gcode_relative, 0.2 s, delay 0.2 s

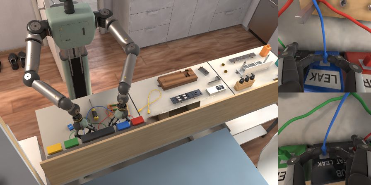R 703 -123 47, 34 14 -93, -12 99 10, 7, tips 0 -14 130, 23 78 145, 0 10 131, -23 78 145. L 706 125 46, 25 -14 -96, 14 98 -11, 7, tips 0 14 129, 23 -78 145, 0 -10 131, -23 -77 145. Base. Camera 1568 -228 1558, -56 30 -77, 40 92 7

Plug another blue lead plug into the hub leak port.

T1 G91 G1 X3.8 Y0.0 Z0.1 A0.0 B0.0 C0.0 S0.0
T2 G91 G1 X0.0 Y0.0 Z0.0 A0.0 B0.0 C0.0 S0.0
